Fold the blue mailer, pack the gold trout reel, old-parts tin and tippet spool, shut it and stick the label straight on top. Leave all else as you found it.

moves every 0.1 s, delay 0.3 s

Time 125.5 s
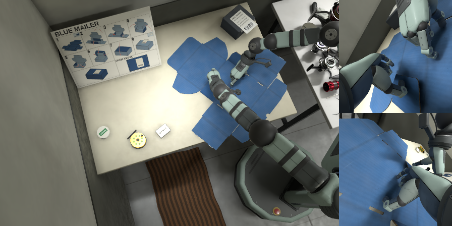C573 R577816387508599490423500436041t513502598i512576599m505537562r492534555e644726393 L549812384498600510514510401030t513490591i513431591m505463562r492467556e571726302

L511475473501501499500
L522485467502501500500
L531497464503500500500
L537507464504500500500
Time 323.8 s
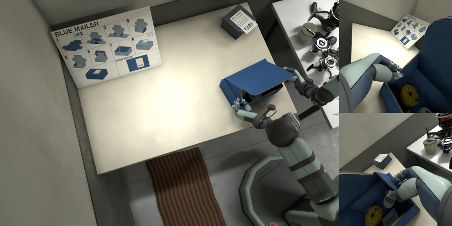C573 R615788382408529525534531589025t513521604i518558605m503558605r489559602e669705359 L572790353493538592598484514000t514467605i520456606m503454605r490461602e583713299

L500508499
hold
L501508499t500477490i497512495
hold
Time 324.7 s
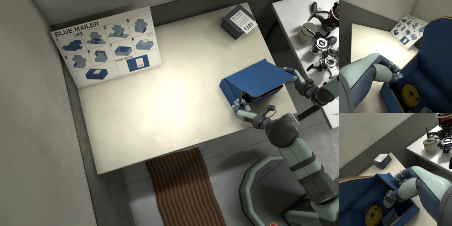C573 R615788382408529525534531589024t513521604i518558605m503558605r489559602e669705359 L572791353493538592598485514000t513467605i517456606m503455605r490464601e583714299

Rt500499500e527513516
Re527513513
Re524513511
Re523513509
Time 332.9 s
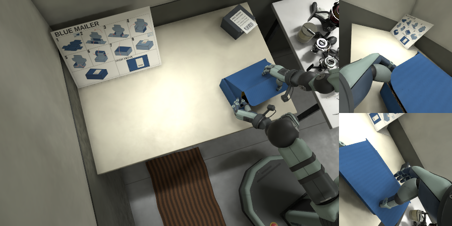C573 R601775368499600502442498581072t513495604i518579605m503579605r489580602e664678339 L572791353493539592598485514000t511468605i517457606m503455605r491465600e583714299

Rt500506501 Li499500500m500499500
Rt501506501 L502498498t500501500i500500499r500499500
Rt501506501 Li500499500m500499500r500498500
R501500500t501506501 Lt500503500i500497500m500497500r500496500
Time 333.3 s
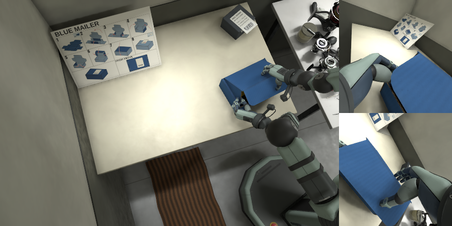C573 R600775369499600501442498581071t512496604i518580605m503579605r489580602e664678338 L572791353493539592598485514002t511469606i516455606m503454605r491465600e583713299

L501500499t501506499i500492499m500493500r500493500
Lt501507499i501491499m500492500r499484502
Lt501504499i501494500
Lm500498500r499489502
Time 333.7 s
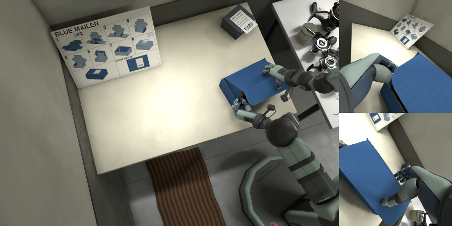C573 R601775369499600502442498581069t512498605i518580605m503579605r489580602e664677338 L572791353493539592598484514006t511471606i516453606m503452605r491462600e583713299

L502500497r499491501
L506498488t501504500i500496500m500496500r499488501e506499503
L509496480499500500500t500506500i500493500m500494500r499488500e510499506
L506493480498504501500r500494500e509489504
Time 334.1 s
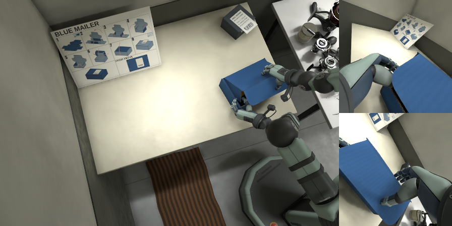C573 R601775369499600502442498581068t513499605i518580605m503579605r489580602e664678339 L572791353493538592598485514018t512476604i517445605m503445605r490449601e583713299

Rt501504500 L499494483496507502500r500499500e504480499
L493496487495509502500e497471492
L489497491494510502500
Rt500503500 L489497493494511502500
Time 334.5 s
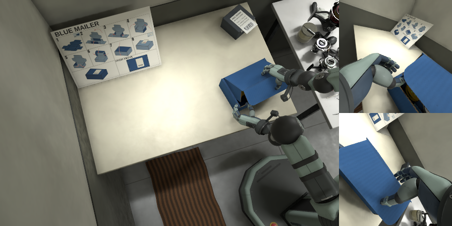C573 R601775369499600501442498581068t513499605i518580605m503579605r489580602e664677339 L574789346497541591598485510029t512481604i517439606m503440605r489437602e586711300

L490497494494511502500e524468501
Ri500500501 L490497495494511502500
L490497496494511503500e538491514
Ri500499501 L491497498495513505500e527504513
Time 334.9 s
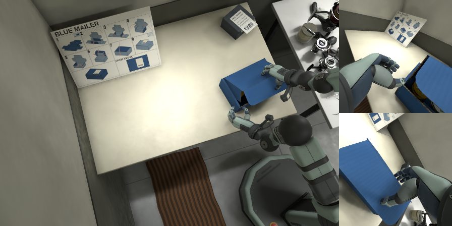C573 R600775369499600502442498581068t513500604i518580605m503579605r489580602e664678339 L569788342508548587599489497030t512482604i517439606m503439605r489438602e586698297

Rt500502500 L492498499496515507500e514516512
Rt500502501 L493499500497516509500e504525511
L495499500498517510500e494527507
Rt500502501i500499500 L496500500499517510500e484526502
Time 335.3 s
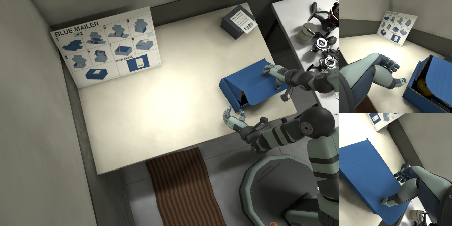C573 R601775369499600502442498581068t513500604i518581606m503579605r489580602e664678338 L565788340519556580598495480030t512482604i517439606m503439605r489438602e600693301

Ri500499499 L496499500499517510500e474521496
Rt500501500i500502499 L495500500499517510500e469513490
Rt500505500i499500500m500498500r500497500 L495500500499517511500e467507486
Rt500508501i500497501r500500499 L495500501499517511500e469503484
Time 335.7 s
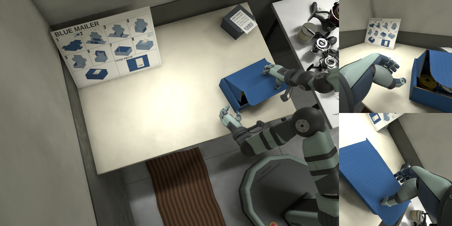C573 R601775369499600502442498581068t513499605i518580606m503579605r489580602e664678338 L563788340529562572590508457030t512482604i517439606m503439605r489438602e599703304

Rt500499500i500499500m500501500 L496500501499516511500e471502483
Rr500501500 L496501501499516510500e475500483
L495500502498516511500e477499483
L496500502498517511500e480499484
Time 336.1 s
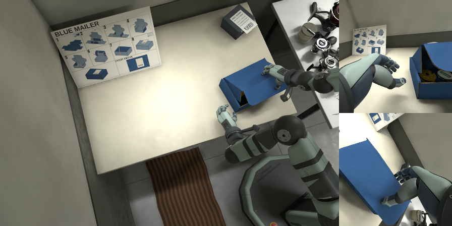C573 R600775369499600502442498581066t513500605i517580606m503578605r489579602e664678339 L560788341536569563574520436030t512482604i517439606m503439605r489438602e586706299

L497500501498517511500e482498484
L497500501498516510500e484500485
L497500502499516510500e486501486
L497500503499516511500e487501487
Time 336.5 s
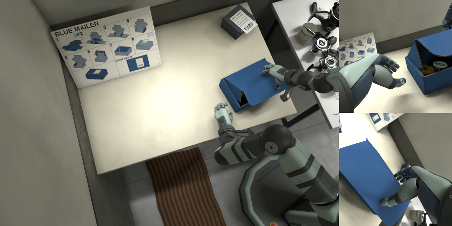C573 R600775369499600502442498581069t513498605i517580605m503580605r489580602e664677339 L558789341539576552552529420030t512482604i517439606m503439605r489438602e576705292

Rt500501499 L498500503498516511500e491502491
L499500503498516511500
L500500504499516510500e496505496
L500500505502516509500e491511493
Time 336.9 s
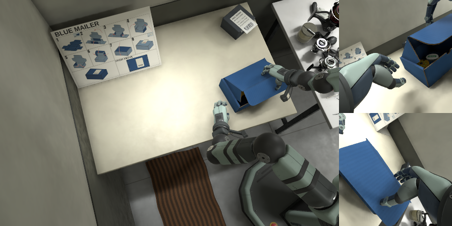C573 R600775369499600502442498581069t513498605i517580605m503580605r489580602e664677338 L556790342537583541526533410030t512482604i517439606m503439605r489438602e569705286

L499501504506516507500e486521489
Rt500502501 L500502505508516505500e484526485
L501502507509516505500e483531483
L502501509509517505500e487535485
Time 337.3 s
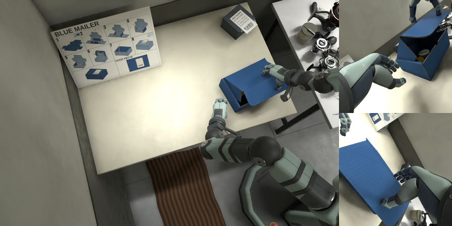C573 R601775369499600501442498581069t513498604i517580605m503580605r489580602e664678339 L555790344534588534499536407030t512482604i517439606m503439605r489438602e567707284

Re500502500 L504502509509517505500e491541486
L504501508508514504500e494542488
L504500506507512503500e500544490
Rt500503501 L505501506506511503500e505550492
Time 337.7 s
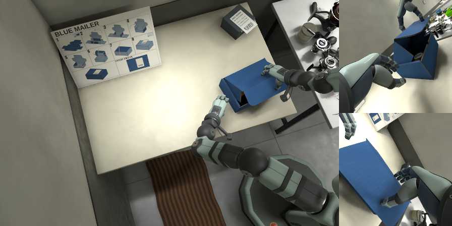C573 R600775369499600502442498581069t512498604i517580605m503580605r489580602e664678338 L555791347537586536473547416030t512482604i517439606m503439605r489438602e561719277

L504501505506510504500e510548495
L501501503505508504500
L502500502504507503500
L505499503504508502500
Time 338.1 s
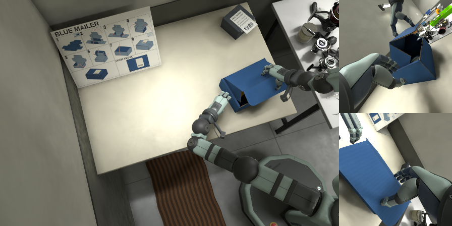C573 R600775369499600502442498581069t513498605i517580605m503580605r489580602e664677338 L557792351540584538456554428030t512482604i517439606m503439605r489438602e560737273

L512501508505509502500
Rt500502500 L520505513505509502500
L518504511503506502500
L510501505501502501500
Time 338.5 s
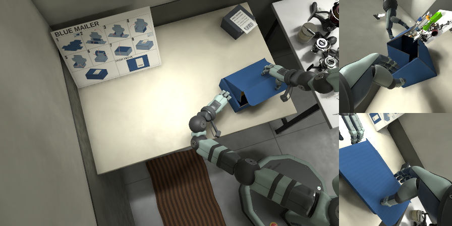C573 R600775369499600502442498581068t513499605i517580605m503580605r489580602e664677338 L557793352541583539446556437030t512482604i517439606m503439605r489438602e563747272

L503499500
hold
hold
L504504500
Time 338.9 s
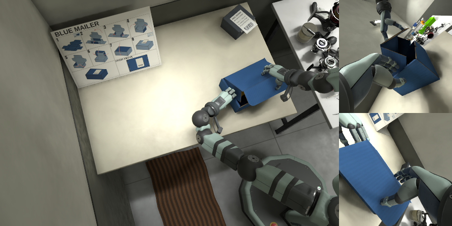C573 R600775369499600501442498581069t513498605i517580605m503580605r489580602e664677338 L562795356542582539441557443030t512482604i517439606m503439605r489438602e566749276

L506511501501500501500
L505512501
L503509500
Rt500502500 L503509499
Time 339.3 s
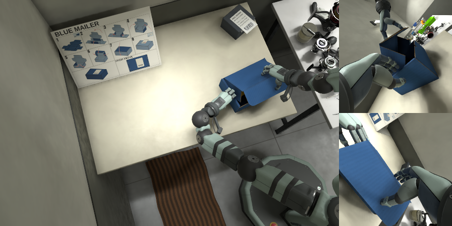C573 R600775369499600502442498581069t512499605i517580605m503580605r489580602e664677338 L562797356542582539441558443030t512482604i517439606m503439605r489438602e567750276

L504512500i501501500
L504514500i501502500m500503501
L504515500i500504499m500504501
Li500505499m500506501
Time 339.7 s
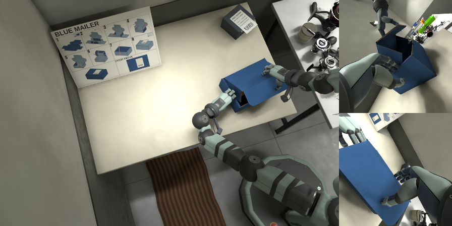C573 R601775368499600502442498581068t512499605i517580605m503580605r489580602e664678338 L562798356542581541441559445033t512482604i517437606m503436605r489438602e568752276

Li500507499m500508501
Lm500509502
Rt500501500 Li500508499m499509502
Rt500502500i500499500m500499500r500499500 Li500509499m499510502
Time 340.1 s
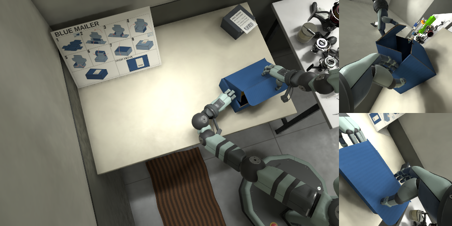C573 R601775368499600502442498581068t512499604i517580605m503580605r489580602e664678339 L562799356542580543441560446035t512482604i518435605m504434604r489438602e569753276

R500503502505499503500t500505500i500495500m500495500r500495500 L505516501m499511501
R500505502510498508500 L505518501i499509499m499511501
R501506503513499510500t500503500i500499500m501500500r500495500 Li499509499m499512501
R500507504514500511500t500508501i500497501m501500500r500497500 Li499510499
R499508505514500510500t500511501i500495501m500498500r500499500e487514498 Lm500513501
R498509507513499509500t500512500i500494500e489519505 L505519501i500510498m500513500
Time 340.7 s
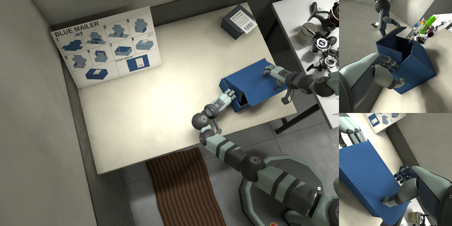C573 R601775368494599509441489580063t513501604i517577605m503576605r489576602e663678338 L562799356542580543441560446034t512482604i518436605m504435605r489438602e569753277

R498507507508499507500t500509500i500497500r500497500e493515506 Li500510498m500514500
R498505505503500503500t500507500e496508502 Li500510498
Rt500508500i500497500m500498500r500496500 Li500510498m500514499
Lm500514499
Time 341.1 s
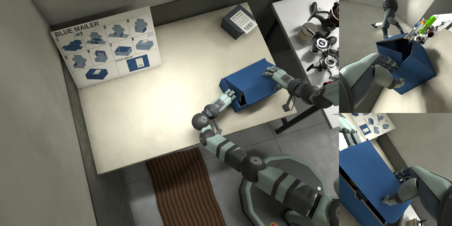C573 R600777369480594528444465575057t513504605i517573606m504575605r489574602e658683337 L562798356542579544441561447033t512482604i517438606m503436606r489438602e569753277

Li500510498m501515499
R498506506503500503500e497510504
R498510508507500505500e495520510
R497513508501500500500e500514512 Li500510498m500516499
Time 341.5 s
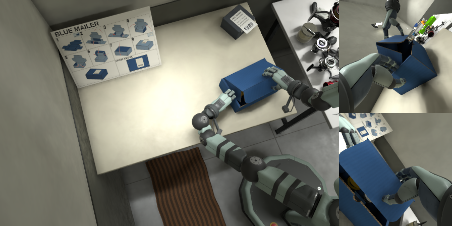C573 R600778370477592531445462574055t513506605i517573606m503573605r489570602e657685338 L562798356542579544441561447032t512482604i517438605m503437606r489438602e569753277

R497513508492500494500t500505500 Lm500516498
R497509507491500494500i500497500
R498506505495500497500i500496500 Li500510498m500516498
Lm500516498
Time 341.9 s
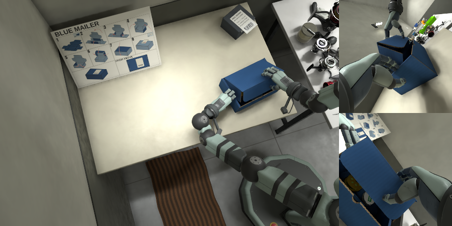C573 R600780371475590535446457573052t513508605i517573605m503573605r489569602e656690341 L562798356542579544441561447032t512482604i518439605m504437606r489438602e569753277

hold
Lm500517498
R500507501502500501500 Lm500517497
R501511499505500504500
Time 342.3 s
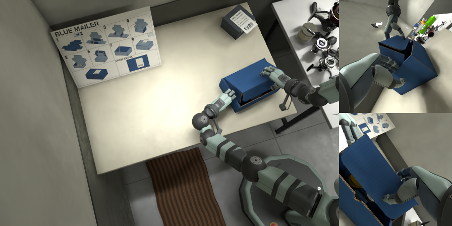C573 R599782372479594528444465576054t513506605i517573605m503573605r489569602e658689343 L562798356542579544441561447031t512482604i518439605m503437606r489438602e569753277

R502514497507500505500e489521500
R502514497508500506500e491527505
R502514497507500505500e493528506 Lm501517497
R502513496505500504500e494526505
